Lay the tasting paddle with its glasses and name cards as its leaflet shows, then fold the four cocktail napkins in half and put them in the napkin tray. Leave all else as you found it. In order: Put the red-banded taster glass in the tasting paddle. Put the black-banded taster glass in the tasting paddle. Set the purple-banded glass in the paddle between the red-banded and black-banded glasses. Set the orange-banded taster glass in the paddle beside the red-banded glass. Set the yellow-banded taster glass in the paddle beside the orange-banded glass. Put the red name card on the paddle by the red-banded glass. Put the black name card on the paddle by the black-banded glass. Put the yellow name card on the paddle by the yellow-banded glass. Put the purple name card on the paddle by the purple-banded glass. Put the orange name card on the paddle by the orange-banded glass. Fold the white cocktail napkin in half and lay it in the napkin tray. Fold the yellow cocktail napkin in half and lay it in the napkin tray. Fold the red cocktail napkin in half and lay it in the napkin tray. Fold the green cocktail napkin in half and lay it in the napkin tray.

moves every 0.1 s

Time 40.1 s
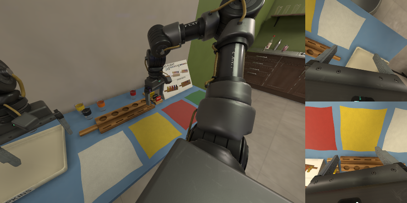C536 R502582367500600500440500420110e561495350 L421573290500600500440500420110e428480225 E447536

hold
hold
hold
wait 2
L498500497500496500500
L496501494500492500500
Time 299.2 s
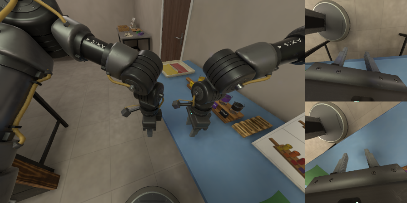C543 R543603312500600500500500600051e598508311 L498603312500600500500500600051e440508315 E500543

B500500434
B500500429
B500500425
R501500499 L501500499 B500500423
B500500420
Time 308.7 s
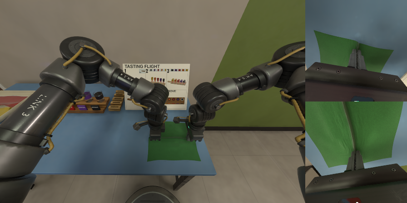C543 R549631315500600500500500600002e601531319 L504631316500600500500500600002e452530324 E500543

hold
R500503500
hold
hold
R501502500
hold
hold
hold
R500503501
hold
hold
R500502500
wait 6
R500503501
hold
hold
R500502500
hold
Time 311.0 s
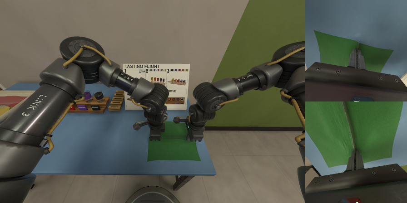C543 R549631315500600500500500600002e601531319 L504631316500600500500500600002e452530324 E500543

hold
hold
hold
hold
hold
R500503501
hold
hold
R500502500
hold
hold
hold
hold
hold
hold
hold
R500503501
hold
hold
R500502500
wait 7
R500503501
hold
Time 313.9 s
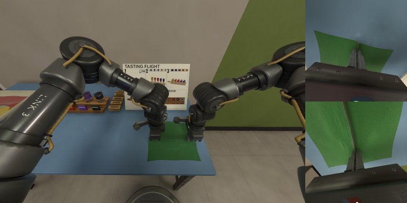C543 R549631315500600500500500600002e601531319 L504631316500600500500500600002e452530324 E500543

hold
R500502500
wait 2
R500495500 L499496500
R500488500 L500488500
R500479500 L500479500
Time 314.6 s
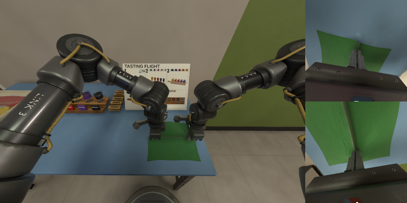C543 R549628315500600500500500600002e601529318 L504628316500600500500500600002e452528323 E500543

R500473500 L500473500
R500470500 L500470500
R500469500 L500469500
R500470500 L500470500
R500471500e503476488 L500472500e495477491
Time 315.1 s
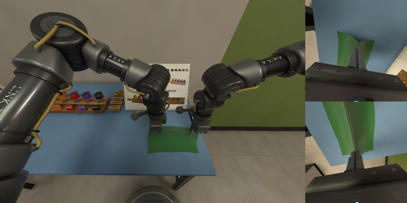C543 R549612315500600500500500600002e604518313 L504613316500600500500500600002e449518320 E500543

R500471500e503476487 L500471500
R500471500e503479487 L500471500
R498472500e502480487 L498472500
R495474500 L496474500
R489480500 L490479501
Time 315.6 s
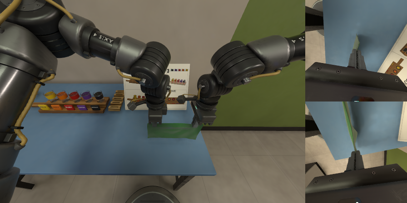C543 R548599315500600500500500600002e605507306 L503599316500600500500500600002e445507315 E500543

R483486500500501500500 L484485501500501500500
R477491500500502500500 L477491503500502500500
R472495500500502500500 L473496503499502500500
R470497500500502500500 L470498503499502500500
R470498500500502500500 L470498502500502500500
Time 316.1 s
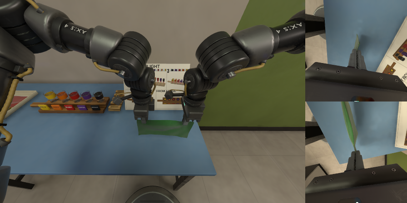C543 R535594315500600500504500600002e594503308 L490595317500600500503500600002e433504314 E500543

R471498499500502500500 L471497502500502500500
R471497500500502501500e471495505 L471497502500502500500e472495494
R470497500500502501500 L470497503500502500500
R470497500500502500500 L470497503500502501500
R470498499500502500500 L470497503500502501500
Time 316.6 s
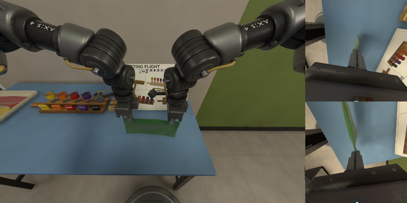C543 R519593315500600500507500600002e579501311 L475593319500600500507500600002e418503311 E500543

R470497500500502500500 L471497503500502500500
R470497500500502500500 L471497502500502500500
R470497500501502500500 L470497502500502501500
R470498499501502501500 L470497503500502501500
R472498499500502501500 L471497503500502500500
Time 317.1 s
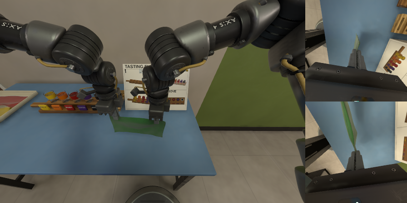C543 R504592315500600500511500599002e564501312 L459592320500600500511500599002e404504307 E500543

R474497500 L474498502500502500500e476500488
R477497500500502500500 L477498502500502500500e480500489
R482498500 L483498502e485500491
R487499500 L487498501
R494500500
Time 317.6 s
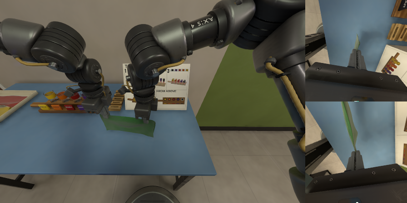C543 R494591315500600500513500599002e554501311 L450591321500600500513500599002e394504302 E500543

L498500500
hold
hold
hold
hold
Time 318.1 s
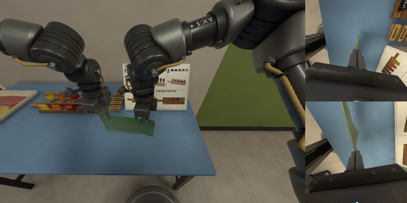C543 R494591315500600500513500599002e553501311 L449591321500600500513500599002e393504302 E500543

L500500500500501500500
hold
hold
hold
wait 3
B500500503
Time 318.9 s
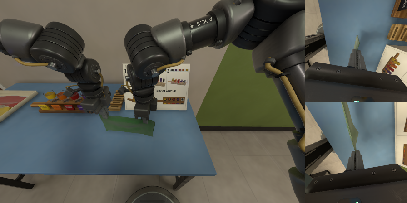C543 R494591315500600500513500599002e553501311 L449591321500600500514500599002e393504302 E500543

B500500509
B500500517
B500500524
R498499499 B500500531
B500500539
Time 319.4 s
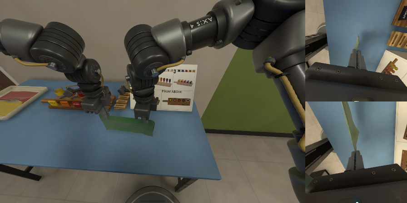C543 R494591315500600500513500599002e553501311 L449591321500600500514500599002e393504301 E500543

R499500500 B500500545
L499499499 B500500551
L499499499500499500500 B500500557
B500500561
B500500566
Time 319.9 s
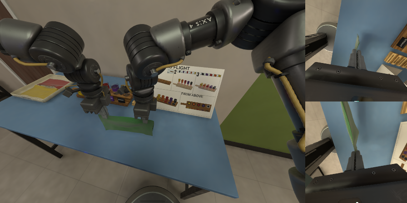C543 R493591315500600500513500599002e553501311 L449591321500600500513500599002e393504301 E500543

B500500571
B500500576
R499499499 B500500579
B500500581
B500500584
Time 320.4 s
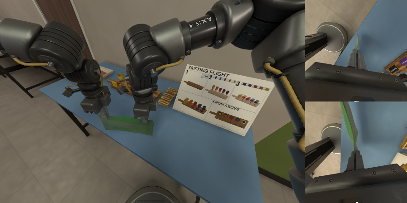C543 R493591315500600500513500599002e553501311 L449591321500600500513500599002e393504301 E500543

B500500584
L500500499 B500500586
B500500585
B500500585
B500500585
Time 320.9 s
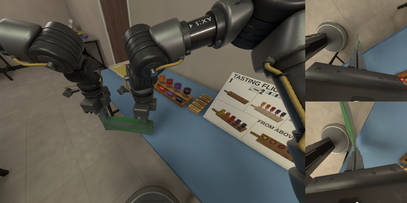C543 R493591315500600500513500599002e553501311 L449591321500600500513500599002e393504301 E500543

B500500581
B500500581
B500500577
B500500574
B500500568
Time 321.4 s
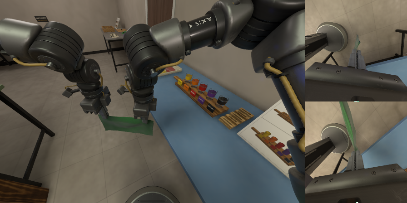C543 R493591315500600500513500599002e553501311 L449591321500600500513500599002e393504301 E500543

R501500500 B500500563
B500500559
L501500500 B500500553
B500500546
L501500501 B500500541
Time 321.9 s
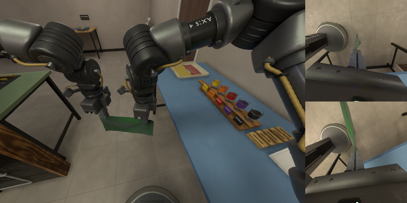C543 R493591315500600500513500599002e553501311 L449591321500600500513500599002e393504301 E500543

B500500533
R501500500 B500500526
B500500519
L501499500 B500500512
R502500500 L502499500
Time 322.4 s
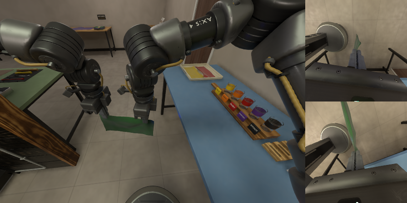C543 R493591315500600500513500599002e553501311 L449591321500600500513500599002e393504301 E500543

B502500501
R501500500 L501500500 B507500500
B513500500
B518500499
B523500499
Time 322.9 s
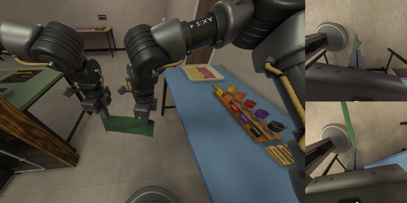C543 R494591315500600500513500599002e553502313 L449591321500600500513500599002e393504303 E500543

B528500499
B532500500
B537500500
B541500500
B546500500
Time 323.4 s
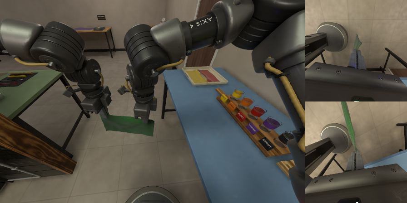C543 R494591315500600500513500599002e553501314 L449591321500600500513500599002e393504304 E500543

B551500500
B555500500
B557500500
B560500500
B564500499
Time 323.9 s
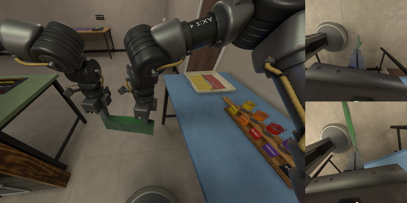C543 R494591315500600500513500599002e553501311 L449591321500600500513500599002e393504302 E500543

B567500499
B569500500
B571500500
B573500500
B574500500
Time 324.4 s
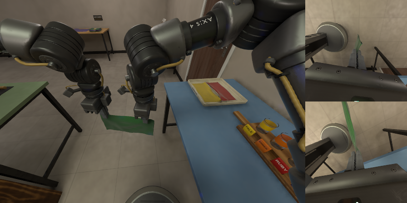C543 R494591315500600500513500599002e553501312 L449591321500600500513500599002e393504302 E500543

B574500500
B575500500
B576500500
B575500499
B575500499
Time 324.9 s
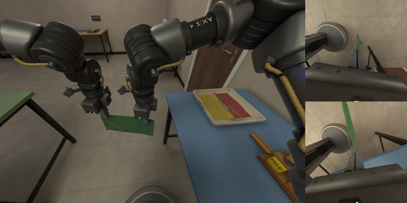C543 R494591315500600500513500599002e553501311 L449591321500600500513500599002e393504301 E500543

B574500500
B574500500
B571500500
B571500500
B567500500
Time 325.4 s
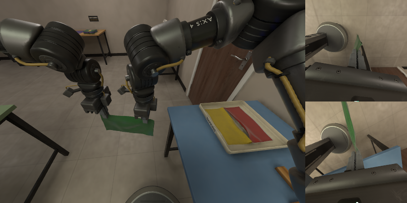C543 R494591315500600500513500599002e553501315 L449591321500600500513500599002e393504305 E500543

B564500499
B561500500
B559500500
B555500500
B552500500
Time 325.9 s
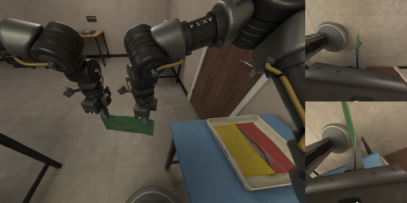C543 R494591315500600500513500599002e553501311 L449591321500600500513500599002e393504301 E500543

B549500500
B543500500
B539500499
B535500500
B530500500
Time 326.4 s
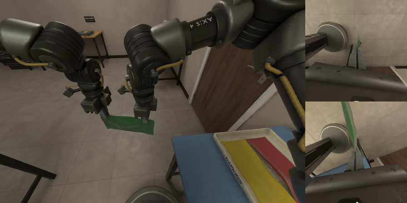C543 R494591315500600500513500599002e553501313 L449591321500600500513500599002e393504303 E500543

B524500500
B520500500
B515500500
B510500500
hold
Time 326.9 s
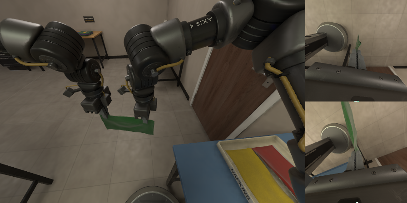C543 R494591315500600500513500599002e553501311 L449591321500600500513500599002e393504301 E500543

B501500497
B500500491
B500500482
B499500474
L502500501500501500500 B500500466
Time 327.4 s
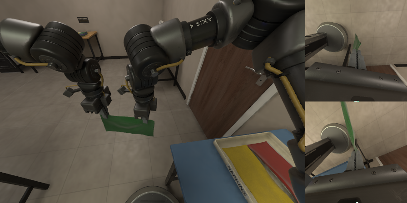C543 R494591315500600500513500599002e553501311 L449591321500600500513500599002e393504301 E500543

B500500459
R501499499 B500500452
R501500500500501500500 B500500446
R501500500 L501500500 B500500440
B500500435
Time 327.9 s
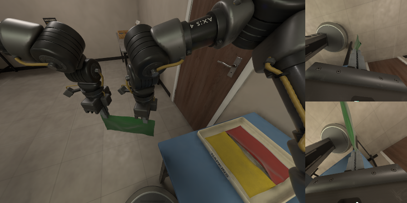C543 R494591315500600500514500599002e556501310 L450591321500600500514500599002e395504304 E500543

B500500429
B500500425
B500500423
R501499499 B500500419
B500500417
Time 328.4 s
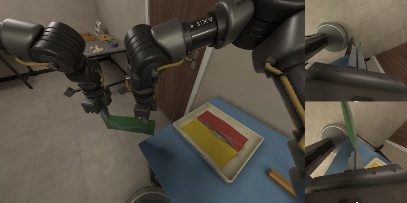C543 R494591315500600500514500599002e554501311 L450591321500600500514500599002e393504302 E500543

L501500500 B500500415
R501500500 B500500415
B500500416
B500500416
B500500418
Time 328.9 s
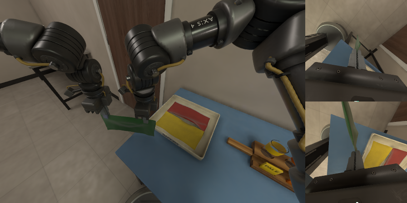C543 R494591315500600500514500599002e557501309 L450591321500600500514500599002e396504305 E500543

B500500421
B500500425
B500500429
B500500433
L499499499 B500500438
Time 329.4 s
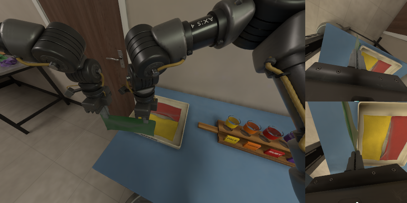C543 R494591315500600500514500599002e556501310 L450591321500600500514500599002e396504304 E500543

B500500444
B500500451
R499500499 B500500458
L499500500 B500500465
B500500472
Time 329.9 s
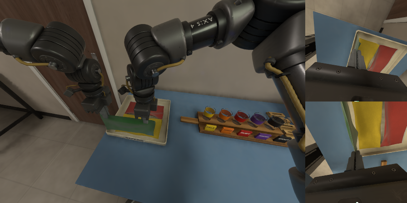C543 R494591315500600500514500599002e553501311 L450591321500600500514500599002e393504302 E500543

L499500500 B500500481
R499500500 L499500499 B500500488
hold
hold
L499500500
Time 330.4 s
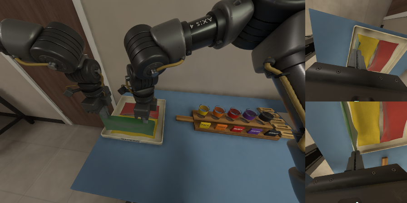C543 R494591315500600500514500599002e553502311 L449591321500600500514500599002e393504302 E500543

hold
hold
hold
hold
hold
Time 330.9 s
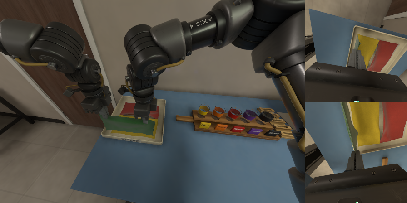C543 R494591315500600500514500599002e553502311 L449591321500600500514500599002e393504302 E500543

hold
hold
hold
hold
R502503502498500500500 L502503502498500500500
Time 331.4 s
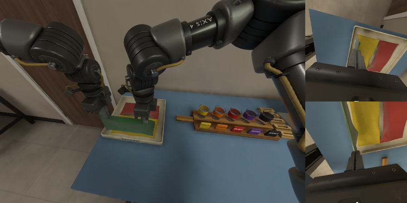C543 R494591315500600500514500599002e553502311 L449591321500600500514500599002e393504302 E500543

R504507503497500500500 L504507503497500501500
R506512505495500501500 L506512505495500501500
R506515506493500502500 L507514506493500501500
R504517506492501502500 L505517505492500501500
R502518504491500501500 L502518504492500501500
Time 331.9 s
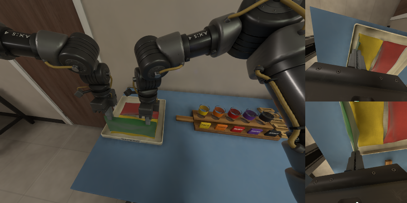C543 R496597317498599490514510599002e556508316 L452597323499599490514510599002e398509307 E500543

R501517505491500501500 L500517505491500501500
R501516508492500501500 L501516507491500501500
R501515511493500501500 L502515511493500501500
R502514512493500501500 L502514512494500501500
R502513512494500501500 L502513512494500501500
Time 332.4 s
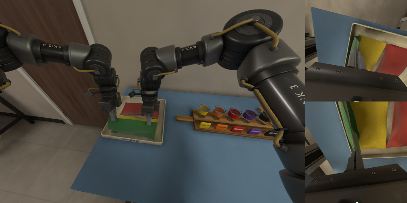C543 R497605322497597476513525596002e556517320 L452605328497597476513525596002e404516314 E500543

R502513512495500501500 L502513513495500501500
R502513513495500501500 L502513513495500501500
R502513513496500501500 L502513513496500501500
R502513514496500500500 L502513514496500501500
R502512514496500500500 L502513514496500501500
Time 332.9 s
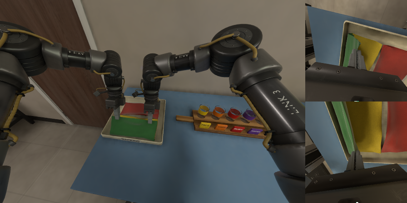C543 R498613329496594466513534593002e554523322 L454613336495594466513534593002e413521320 E500543

R502512513496500501500 L502513513496500500500
R502513513496500501500 L502513513497500500500
R502513513496500501500 L502513513497500501500
R502513514497500500500 L502512514496501501500
R502513514497500500500 L502512514496500501500
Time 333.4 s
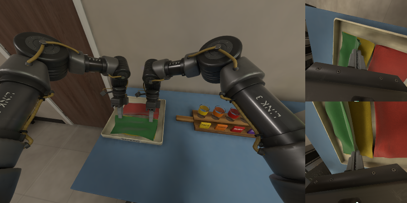C543 R499620337495591460513541591002e549530324 L455620343494591459513541590002e424528324 E500543

R502512514496500500500 L502512514496500501500
R502510513496500501500 L502511513497500500500
R501509511497500501500 L502509512497500500500
R501507509498500500500 L501507509498500501500
R501505507498500500500 L501505506498500501500
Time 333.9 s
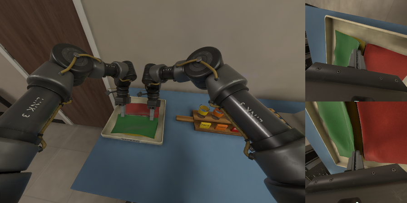C543 R499624343494589454512546588002e541536323 L455624349494589454512546588002e437535326 E500543

L500502503
L500501501
hold
hold
R500500500500500500516 L500500500500500500516
hold
